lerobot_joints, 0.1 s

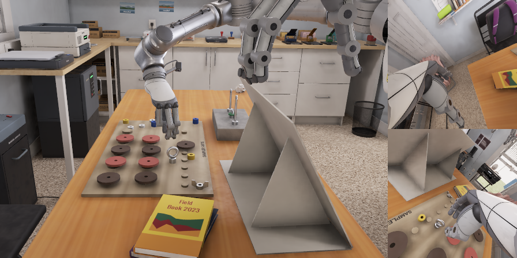R joints 74 62 -83 78 133 -62 -79, 661 -298 104, -1 0 -100, -9 100 0, 31, tips 15 27 134, 25 75 135, 7 74 135, -11 44 72. L joints 62 65 -30 120 65 -98 57, 639 285 388, 0 0 -100, -100 0 0, 104, tips 9 10 133, 25 -112 135, 6 -113 135, -11 -113 131. Torso joints 652. Base. Camera 863 626 453, -27 -90 -34, -96 28 2
{"right_j1.pos": 74.4, "right_j2.pos": 61.6, "right_j3.pos": -83.2, "right_j4.pos": 78.2, "right_j5.pos": 132.8, "right_j6.pos": -62.5, "right_j7.pos": -78.6, "right_grip.pos": 30, "right_thumb_x.pos": 14.7, "right_thumb_y.pos": 27.3, "right_thumb_z.pos": 134.1, "right_index_x.pos": 25.3, "right_index_y.pos": 74.6, "right_index_z.pos": 135.5, "right_middle_x.pos": 6.9, "right_middle_y.pos": 74.4, "right_middle_z.pos": 135.4, "right_ring_x.pos": -10.8, "right_ring_y.pos": 43.6, "right_ring_z.pos": 71.6, "left_j1.pos": 61.8, "left_j2.pos": 64.6, "left_j3.pos": -30.4, "left_j4.pos": 120.0, "left_j5.pos": 65.4, "left_j6.pos": -98.4, "left_j7.pos": 57.2, "left_grip.pos": 100, "left_thumb_x.pos": 8.8, "left_thumb_y.pos": 10.0, "left_thumb_z.pos": 133.1, "left_index_x.pos": 24.9, "left_index_y.pos": -112.4, "left_index_z.pos": 134.8, "left_middle_x.pos": 6.5, "left_middle_y.pos": -112.6, "left_middle_z.pos": 135.3, "left_ring_x.pos": -11.3, "left_ring_y.pos": -113.3, "left_ring_z.pos": 131.3, "t1.pos": 652.1, "forward.pos": 0.0, "left.pos": 0.0, "turn_left.pos": 0.0}

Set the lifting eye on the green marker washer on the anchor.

{"right_j1.pos": 73.7, "right_j2.pos": 61.3, "right_j3.pos": -83.0, "right_j4.pos": 78.0, "right_j5.pos": 132.2, "right_j6.pos": -61.7, "right_j7.pos": -79.0, "right_grip.pos": 30, "right_thumb_x.pos": 14.6, "right_thumb_y.pos": 27.7, "right_thumb_z.pos": 134.1, "right_index_x.pos": 25.3, "right_index_y.pos": 74.5, "right_index_z.pos": 135.5, "right_middle_x.pos": 6.9, "right_middle_y.pos": 73.9, "right_middle_z.pos": 135.4, "right_ring_x.pos": -10.8, "right_ring_y.pos": 43.7, "right_ring_z.pos": 71.9, "left_j1.pos": 61.8, "left_j2.pos": 64.7, "left_j3.pos": -30.4, "left_j4.pos": 120.0, "left_j5.pos": 65.4, "left_j6.pos": -98.4, "left_j7.pos": 57.2, "left_grip.pos": 100, "left_thumb_x.pos": 8.8, "left_thumb_y.pos": 10.0, "left_thumb_z.pos": 133.1, "left_index_x.pos": 24.9, "left_index_y.pos": -112.4, "left_index_z.pos": 134.9, "left_middle_x.pos": 6.5, "left_middle_y.pos": -112.6, "left_middle_z.pos": 135.3, "left_ring_x.pos": -11.3, "left_ring_y.pos": -113.3, "left_ring_z.pos": 131.3, "t1.pos": 652.1, "forward.pos": 0.0, "left.pos": 0.0, "turn_left.pos": 0.0}
